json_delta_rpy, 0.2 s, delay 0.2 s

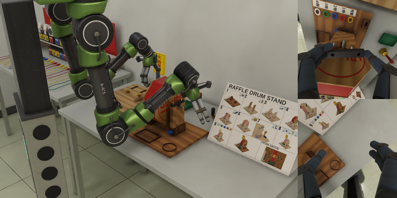R 516 -217 243, 34 -13 -93, -34 -94 1, 101, tips 0 -60 145, 12 58 147, -12 58 147. L 497 204 244, 1 -11 -99, 91 41 -3, 75, tips 0 46 145, 12 -40 146, -12 -52 146. Base. Camera -217 -1250 905, 39 82 -43, 90 -44 -3

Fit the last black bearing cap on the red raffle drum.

{"right": {"grip": 0.81}, "left": {"position": {"x": -0.2, "y": 0.0, "z": -0.4}, "grip": 0.47}}
